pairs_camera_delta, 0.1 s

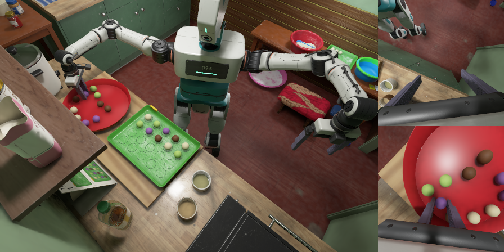R -590 -180 1197, -4 53 85, 0 85 -53, 34. L 478 88 815, -4 53 85, 99 12 -4, 128. Base. Camera 989, 4 -53 -85

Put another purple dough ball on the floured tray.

R: position x=+0 y=-4 z=-7 grip=-1 | base forward=+0 left=+0 turn_left=+0.0
